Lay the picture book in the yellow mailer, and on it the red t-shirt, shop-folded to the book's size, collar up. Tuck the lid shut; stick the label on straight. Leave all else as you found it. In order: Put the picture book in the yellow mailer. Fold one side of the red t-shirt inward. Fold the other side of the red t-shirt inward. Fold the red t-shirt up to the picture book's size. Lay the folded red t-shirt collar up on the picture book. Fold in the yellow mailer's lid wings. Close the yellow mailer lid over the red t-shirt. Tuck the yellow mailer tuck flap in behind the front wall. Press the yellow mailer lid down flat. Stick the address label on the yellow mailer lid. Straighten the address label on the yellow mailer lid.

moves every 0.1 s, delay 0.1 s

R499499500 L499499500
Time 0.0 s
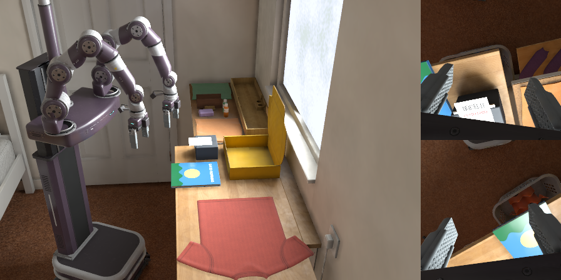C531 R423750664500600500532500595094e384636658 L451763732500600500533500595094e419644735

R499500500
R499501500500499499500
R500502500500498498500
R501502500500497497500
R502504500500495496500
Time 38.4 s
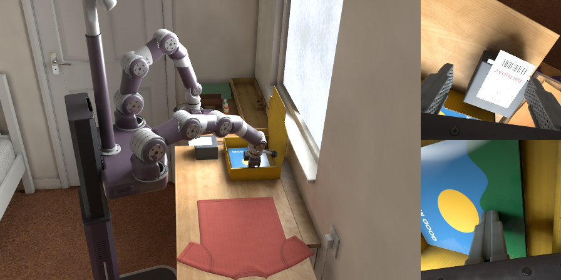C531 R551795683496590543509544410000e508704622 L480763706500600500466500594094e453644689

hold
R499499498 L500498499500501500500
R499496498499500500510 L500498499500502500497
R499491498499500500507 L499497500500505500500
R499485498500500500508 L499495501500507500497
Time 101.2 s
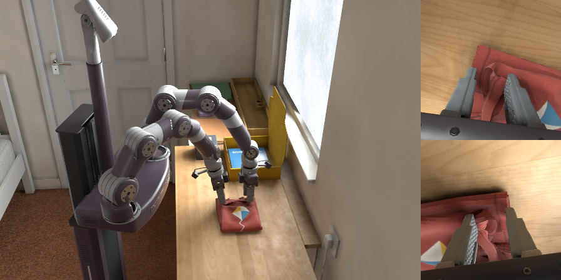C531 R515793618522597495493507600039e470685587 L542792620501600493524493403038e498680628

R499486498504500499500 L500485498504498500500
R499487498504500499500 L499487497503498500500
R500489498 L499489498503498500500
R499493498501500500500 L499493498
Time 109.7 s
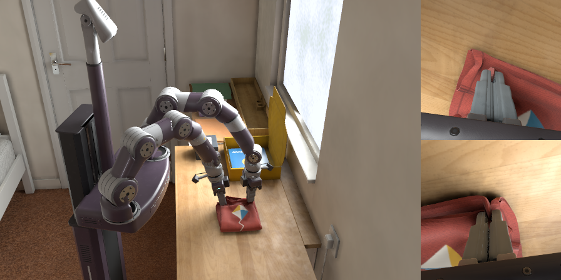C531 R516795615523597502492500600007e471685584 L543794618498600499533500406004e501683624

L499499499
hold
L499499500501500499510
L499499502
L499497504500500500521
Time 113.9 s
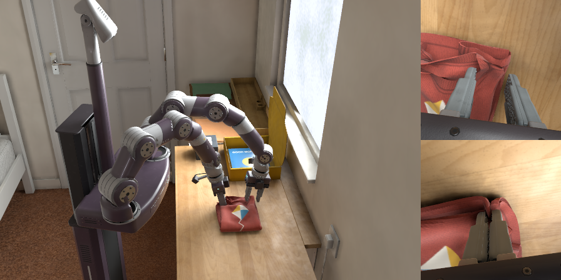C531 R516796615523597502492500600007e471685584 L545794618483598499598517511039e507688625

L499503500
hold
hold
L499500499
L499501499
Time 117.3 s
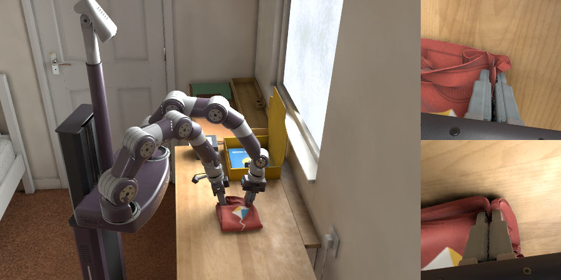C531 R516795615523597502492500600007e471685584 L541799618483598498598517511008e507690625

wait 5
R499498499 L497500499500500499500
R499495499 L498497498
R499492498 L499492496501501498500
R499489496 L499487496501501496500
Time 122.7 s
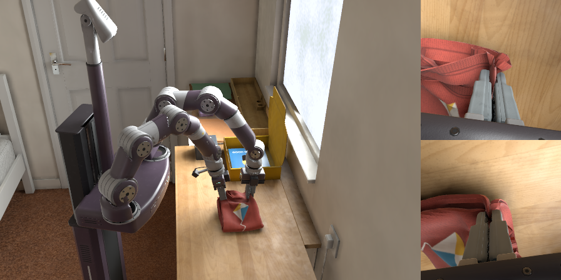C531 R516786613522598502493500600007e469678581 L542787615493600500599507511008e500679623

R499487499e501488501 L499487499e501489500
R499483499e501484501 L499483499e501484500
R498480499e500481500 L499479500e501481500
R499476499e499478499 L499475500e499478500
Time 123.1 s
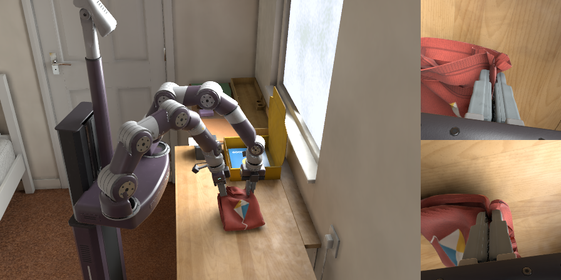C531 R516780613522597502493500600007e469673581 L542781615493600500599507511008e500674623

R499474499e499477499 L499474499e499477500
R498476499e500478500 L498476499e500479500
R499478500e501479501 L499478499e501480500
R499478500e500479500 L499478499e501479500
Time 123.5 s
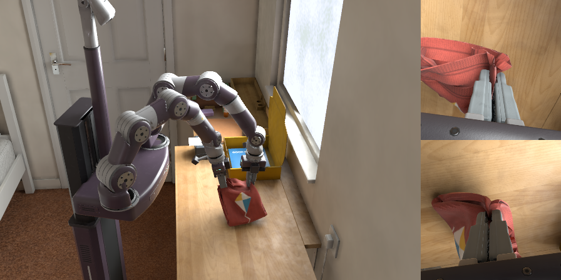C531 R516769613522597502492500600007e469663580 L542770615493600500599507511008e499664623

R499477499e500479500 L499477499e500479500
R498479499e501480500 L499479499e500481500
R498480499e501481500 L499479499e501481500
R499480499e501481500 L499479500e501481500
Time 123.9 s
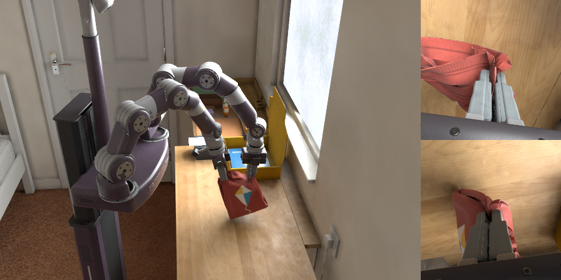C531 R516760613522598502492500600007e469653581 L542761615493600500599507511008e499655623

R499478499e500480500 L499478500e501480500
R499479499e500481500 L499480499e501481500
R499480499e501482501 L498481499e501482500
R499480499e501481501 L498480499e500481500
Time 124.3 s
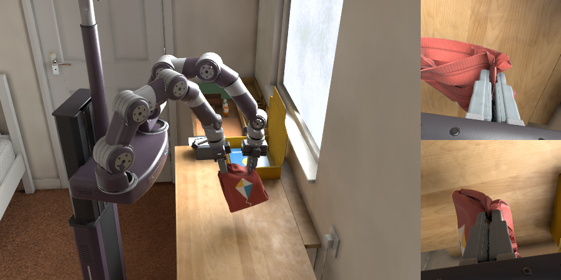C531 R516751613522597502492500600007e469644580 L542752615493600500599507511008e499646623

R498479499e500480500 L499478499e500480500
R498481499e500482501 L499479499e501481500
R499481500e501483501 L499481499e501482500
R499479500e500481500 L499480499e501482500
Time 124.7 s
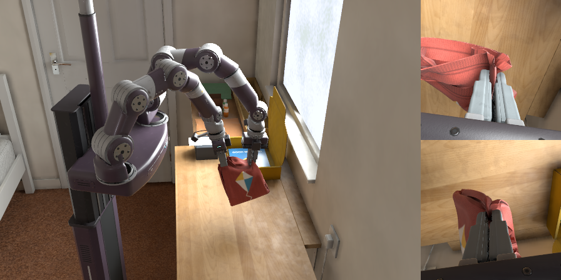C531 R516743613522597502493500600007e469636580 L542744615493600500599507511008e499637623

R499480499e500481500 L499480499e500482500
R498482499e501482500 L498481499e500482500
R498481499e501482501 L498481499e501482500
R499480499e501482500 L499480499e501482500
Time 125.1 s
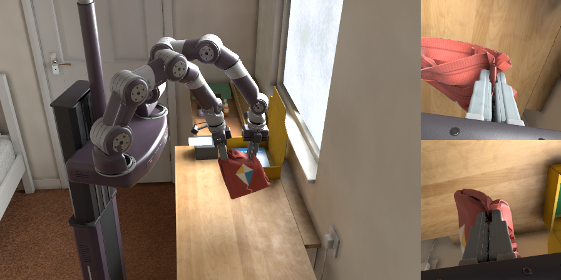C531 R516735613522598502493500600007e469627581 L542735615493600500599507511008e499629623

R499482499e501483500 L499481499e501483500
R499486499e502486501 L499485499e502485500
R498491499e502490502 L499491499e503490500
L499496500
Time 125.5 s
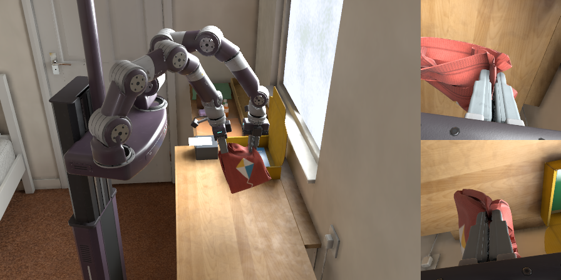C531 R516728613522598502493500600007e469620581 L542729615493600500599507511008e499621623

R499498499
L498498499
hold
hold
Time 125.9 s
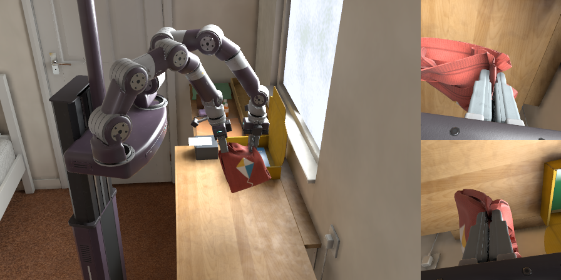C531 R516728613522598502493500600007e469619581 L542729615493600500599507511008e500620623

L499498499
hold
hold
hold
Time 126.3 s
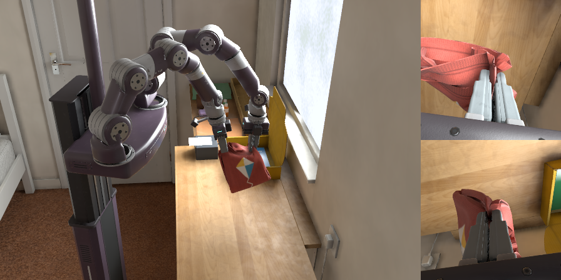C531 R516728613522597502493500600007e469619581 L542728615493600500599507511008e500620623

hold
hold
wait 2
R500499499 L500499498500501500500
R501500497500500499500 L502501497501501499500
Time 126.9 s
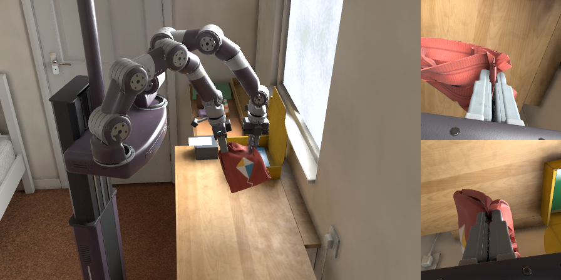C531 R516728613522597502493500600007e469619581 L542728615493600500599507511008e500620623

R504500495500501499500 L505503494502501498500
R507501494501502498500 L506504492503502498500
R508502493 L508505491503502498500
R508502492500501498500 L509505490503502497500
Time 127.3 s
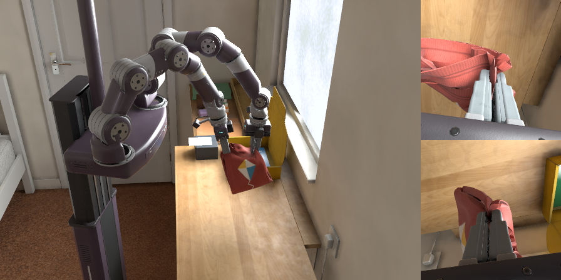C531 R519728611524597502494499600007e470620580 L544730613495600503599505509008e501622621

R509502492500502497500 L509505491503502497500
R509502493501502497500 L509505491503502497500
R509501493501501498500 L509506490504502496500
R509502492501501498500 L510506490504502496500
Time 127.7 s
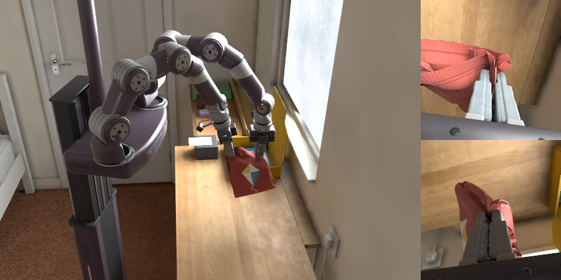C531 R523730608527596502496499600007e472621579 L549733609498600508600501506008e503626617

R508502492501502497500 L509505491503502497500
R507501493 L508504492503502498500
R505500496500501498500 L505503494502501498500
R503500497 L503501496501501498500
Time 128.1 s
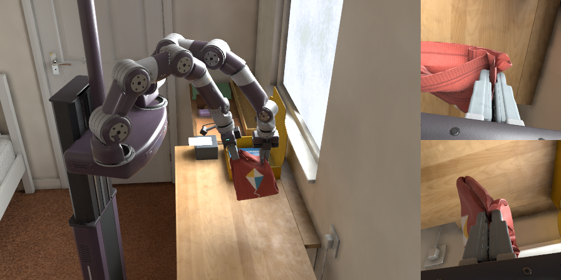C531 R528731605530595502498498600007e474622577 L554736606502599513600497504007e505630613

hold
L499499499
hold
hold
hold
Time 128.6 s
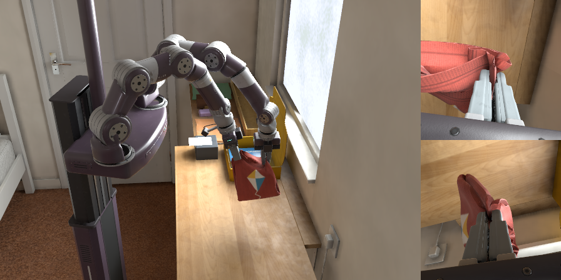C531 R529731604531595502499498600007e474623577 L555736605504599514600496503007e505631612

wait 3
B499503500
B497510500
B495519500
B493529500
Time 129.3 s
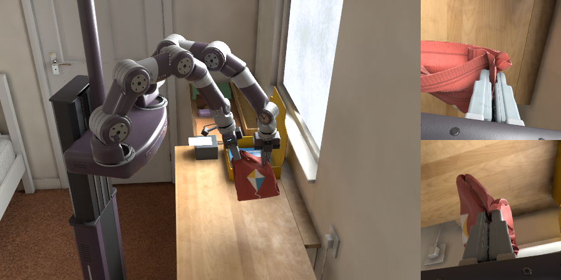C531 R529731605531595502499498600007e474623579 L555736606504599514600496503007e505631614

B490538500
B488545499
B487551499
B486557500
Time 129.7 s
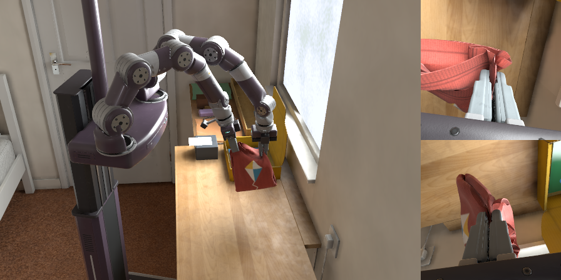C531 R527731622531595502499498600007e473623595 L553736623504599514600496503007e503631630

B484560500
B484562499
B484563499
B484561500
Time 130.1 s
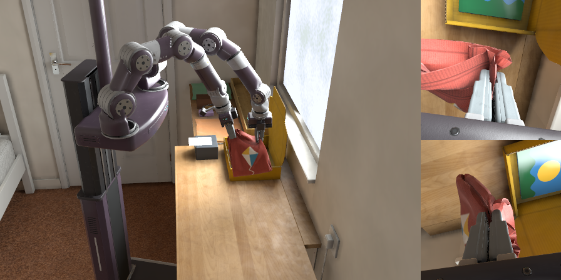C531 R526731649531595502499498600007e471623622 L552736649504599514600496502007e502631657

B485558500
B486554499
B487549499
B489542500
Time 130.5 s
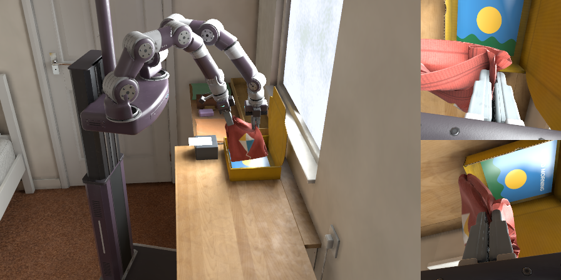C531 R524731676531595502499499600007e469623648 L550736677504599514600496502007e500631683

B492534500
B494524500
B496515500
hold
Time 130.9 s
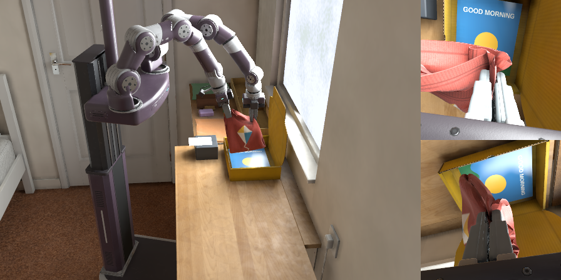C531 R523731692531595501499499600007e468623664 L549736693504599514600496502007e499631699

hold
hold
hold
hold
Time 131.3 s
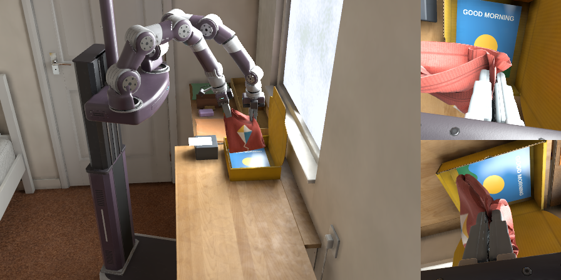C531 R523731692531595502499498600007e468623666 L549736693504599514600496502007e499631701

hold
hold
hold
hold
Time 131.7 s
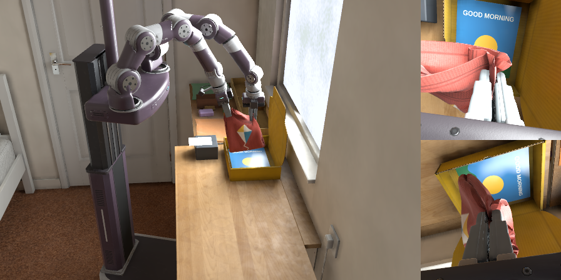C531 R523731693531595502499498600007e468623666 L549736694504599514600496502007e499631701

hold
hold
R500499499 L500499499
R502499498 L502500498
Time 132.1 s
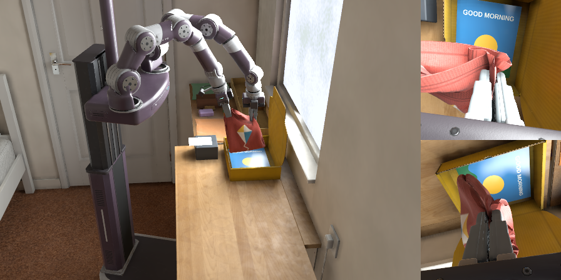C531 R523731693531595502499498600007e468623666 L549736693504599514600496502007e499631701

R506499495 L506501496
R508499493 L508502494
R509499493 L509502493
R509499493 L509502493
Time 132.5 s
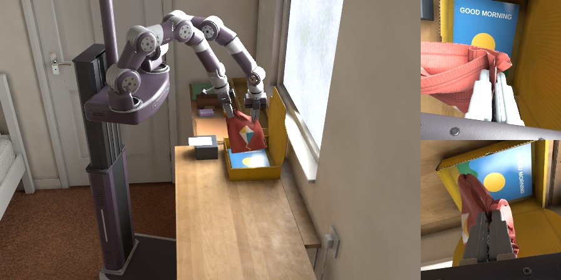C531 R526731691531595502499498600007e470623665 L552737692504599514600496502007e501634700

R509498493 L508502493500499499500
R508498493 L508502494
R505499495 L507500495
R503499497 L504500496
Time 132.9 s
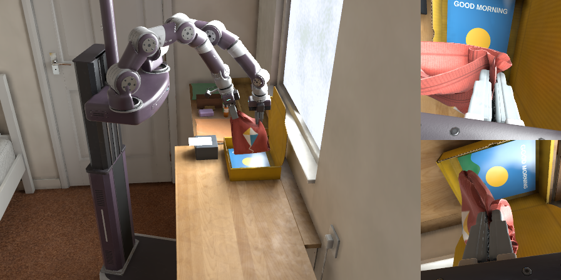C531 R530731688531595502499498600007e473624663 L556738689504599514600496503007e503638698

R501499498
hold
hold
hold
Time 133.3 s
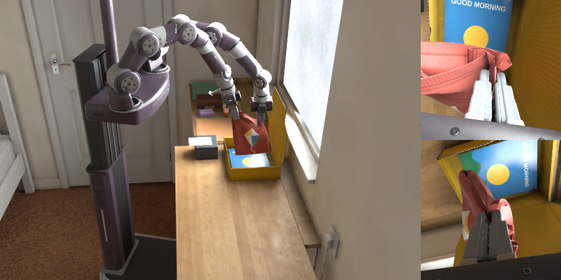C531 R531731688531595502499498600007e473625663 L557739688504599514600495503007e503639698

hold
R499503499e501504499 L499503499e501506500
R499510499e501512499 L499510499e501514500
R499518500e501519499 L499518500e501521500
R499523500e501523500 L499523500e502525500
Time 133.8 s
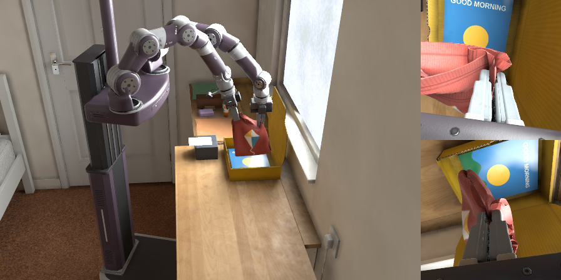C531 R531734687531595502499498600007e473627663 L557741688504599514600495503007e503642698

R498525500e502525500 L499526500e502527499
R498525499e501525500 L499525500e502526499
R498522499e501523499 L499522499e501524500
R499519500e501521499 L499519499e500522500
